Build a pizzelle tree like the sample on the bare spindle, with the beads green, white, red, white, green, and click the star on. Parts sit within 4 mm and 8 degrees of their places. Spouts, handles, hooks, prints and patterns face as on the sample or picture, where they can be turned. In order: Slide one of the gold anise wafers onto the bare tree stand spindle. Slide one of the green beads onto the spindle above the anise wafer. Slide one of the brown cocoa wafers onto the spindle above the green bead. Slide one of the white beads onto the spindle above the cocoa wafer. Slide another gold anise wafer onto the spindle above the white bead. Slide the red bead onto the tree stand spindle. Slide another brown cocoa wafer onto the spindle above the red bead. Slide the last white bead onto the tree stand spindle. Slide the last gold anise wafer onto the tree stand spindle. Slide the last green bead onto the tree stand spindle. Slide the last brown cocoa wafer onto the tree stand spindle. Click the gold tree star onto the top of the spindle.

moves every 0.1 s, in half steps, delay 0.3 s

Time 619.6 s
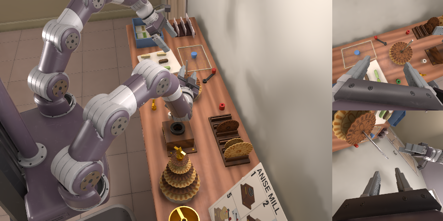C547 R518708491516503599418445515042e487645409 L503706537557581488468509406094e433627494

R487508489509516533500
R485508488511516534500
R487508489512516532500
R487508489510516531500
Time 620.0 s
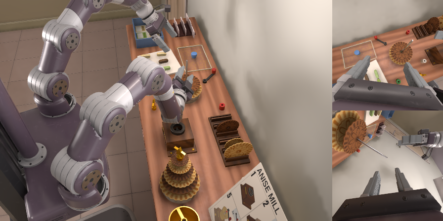C547 R516708490527501596436425519042e483644411 L503706537557581488468509406094e433627494

R485508488510516531500
R486508486510516531500
R487508489512516532500
R487508489512516532500
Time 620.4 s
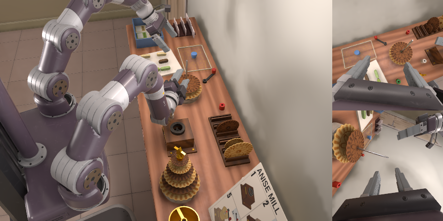C547 R513711488539502592459411519042e478644415 L503706537557581488468509406094e433627494

R485510488510518531500
R486510486510518531500
R486510486512518532500
R485510488512518532500
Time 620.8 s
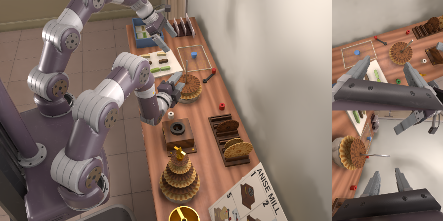C547 R510713486549505587484402514042e473644417 L503706537557581488468509406094e433627494

R485510488510518531500
R486510486510518531500
R488510487512518532500e478492513 Le501504503
R489512490513518530500
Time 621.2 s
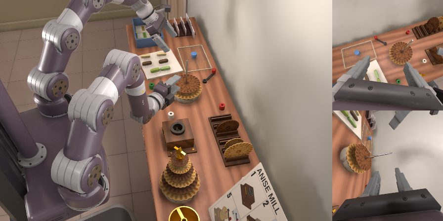C547 R507716484559511580510401507042e466643420 L503706537557581488468509406094e433627494

R489514490511518529500
R489514490510520531500
R491514490512520532500
R493516491513520530500
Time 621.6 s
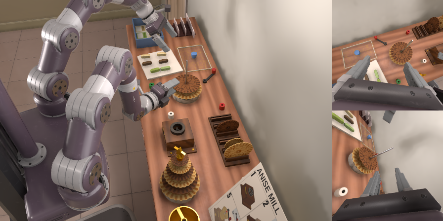C547 R505719482565519573533406495042e461641422 L503706537557581488468509406094e433628494

R493516491511520529500
R494516492511520529500
R494516492513520528500
R494518492513520528500
